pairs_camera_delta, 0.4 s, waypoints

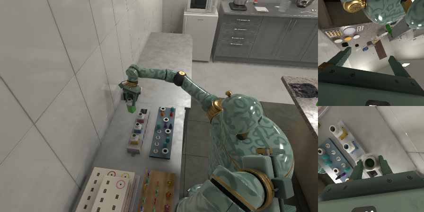R -187 -23 1216, -16 88 45, -84 -35 40, 44. L 281 166 420, 81 11 58, -4 -97 24, 110. Base. Camera 1846, 0 -72 -69

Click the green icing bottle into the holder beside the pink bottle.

R: position x=+56 y=-16 z=+68 rotation rx=-2.8 ry=-13.4 rz=-10.2 grip=-5 | L: position x=+0 y=+0 z=+0 | base forward=+0 left=+0 turn_left=+0.0
